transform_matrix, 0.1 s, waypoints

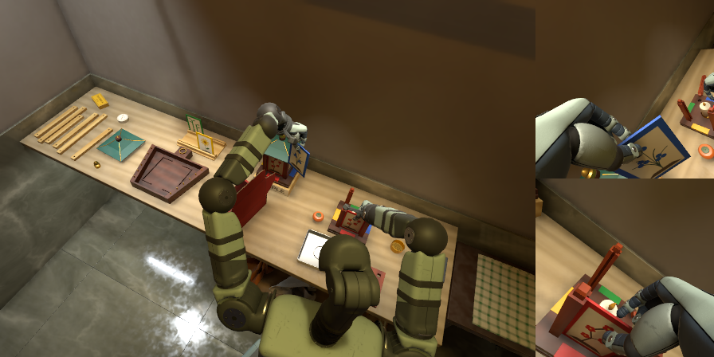R 575 -83 145, 2 23 -97, 96 -28 -4, 11, tips 12 23 104, 13 56 105, 5 37 62, -8 34 55. L 585 181 430, -9 -20 -98, -87 50 -2, 0, tips 12 -33 104, 14 -46 105, 6 -36 59, -8 -34 53. Base. Camera -154 102 1204, 60 15 -79, 28 -96 3
right matrix: 0.280 0.960 0.022 0.575 0.934 -0.278 0.226 -0.083 0.223 -0.043 -0.974 0.145; gripper: 0.011; thumb: 0.012 0.023 0.104; index: 0.013 0.056 0.105; middle: 0.005 0.037 0.062; ring: -0.008 0.034 0.055
left matrix: -0.492 -0.866 -0.087 0.585 -0.844 0.499 -0.197 0.181 0.214 -0.024 -0.976 0.430; gripper: 0.000; thumb: 0.012 -0.033 0.104; index: 0.014 -0.046 0.105; middle: 0.006 -0.036 0.059; ring: -0.008 -0.034 0.053
base: 0.000 0.000 0.000

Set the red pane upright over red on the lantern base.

right matrix: 0.272 0.962 0.022 0.575 0.936 -0.269 0.227 -0.084 0.224 -0.041 -0.974 0.163; gripper: 0.012; thumb: 0.012 0.022 0.105; ring: -0.008 0.034 0.054
left matrix: -0.492 -0.866 -0.087 0.584 -0.844 0.499 -0.196 0.180 0.213 -0.023 -0.977 0.431; thumb: 0.012 -0.036 0.104; index: 0.014 -0.044 0.105; middle: 0.005 -0.036 0.059; ring: -0.009 -0.034 0.054
